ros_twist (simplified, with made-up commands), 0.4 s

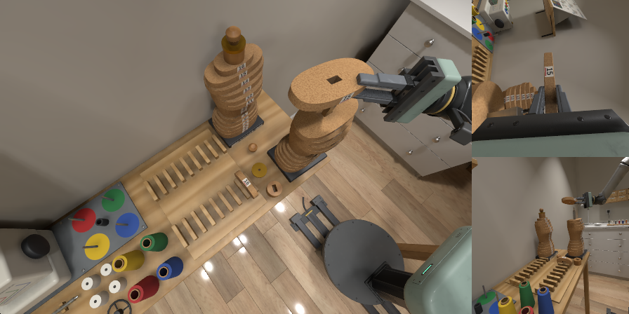R 570 130 434, 70 71 5, 8 -15 99, 19. Base. Camera 505 450 756, 28 -19 -94, -61 -79 -2

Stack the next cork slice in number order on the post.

twist: {linear: {x: -0.008, y: -0.129, z: -0.044}, angular: {x: -0.33, y: -0.18, z: 0.22}}
gripper: {position: 0.000}
cmd_vel: {linear: {x: 0.000, y: 0.000}, angular: {z: 0.000}}
